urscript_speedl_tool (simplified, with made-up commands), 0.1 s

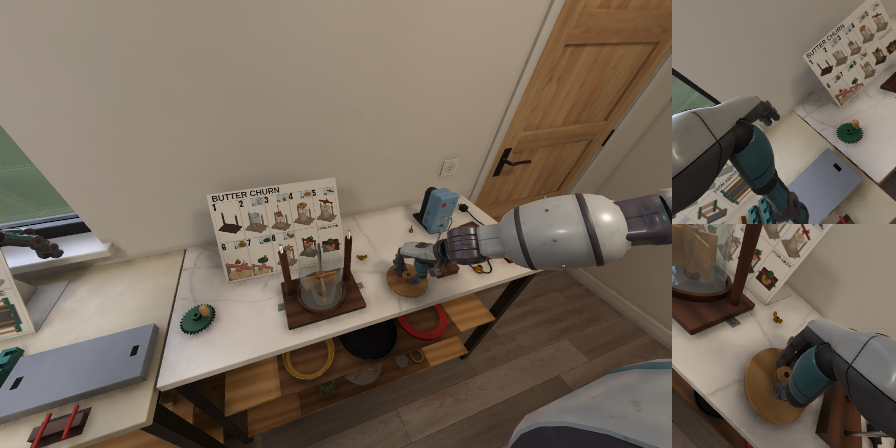R 239 641 509, 0 100 0, -54 0 84, 27, tips 22 35 152, 34 80 154, 9 83 154. L -578 363 257, 0 100 0, 5 0 -100, 119, tips 21 28 143, 30 -144 145, 6 -144 146. Base. Head -18 40. Camera 678, 0 64 77, 100 0 0

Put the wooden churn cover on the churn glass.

right: speedl(in_tool([0.000, 0.000, 0.000, 0.00, 0.00, 0.00]), a=5)
right: rq_move(230)
right: set_thumb([0.000, 0.000, 0.000])
right: set_index([0.000, 0.000, 0.000])
right: set_middle([0.000, 0.000, 0.000])
left: speedl(in_tool([0.000, 0.000, 0.000, 0.00, 0.00, 0.00]), a=5)
left: rq_move(0)
left: set_thumb([0.000, 0.000, 0.000])
left: set_index([0.000, 0.000, 0.000])
left: set_middle([0.000, 0.000, 0.000])
set_base([0.000, 0.000, 0.00])
set_head([0.00, 0.00])
